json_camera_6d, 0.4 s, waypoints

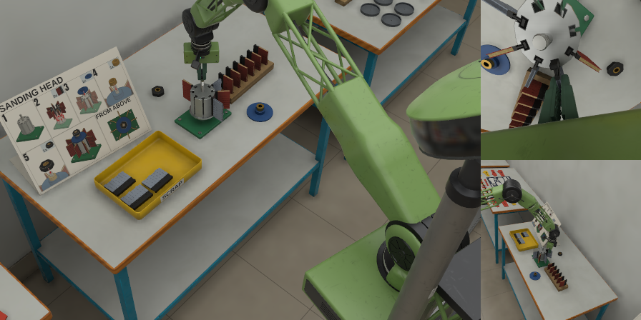R -128 -269 2062, -3 66 75, -100 4 -7, 5. Base. Camera 1506, 3 -65 -76
{"arm": {"position": [-0.128, -0.269, 2.062], "rotation": [0.078, 0.753, -0.654, -0.997, 0.039, -0.074], "gripper": 0.005}, "base": [0.000, 0.000, 0.000]}

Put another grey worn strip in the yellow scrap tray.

{"arm": {"position": [-0.130, -0.330, 1.980], "rotation": [0.104, 0.754, -0.648, -0.994, 0.051, -0.100], "gripper": 0.000}, "base": [0.000, 0.000, 0.000]}
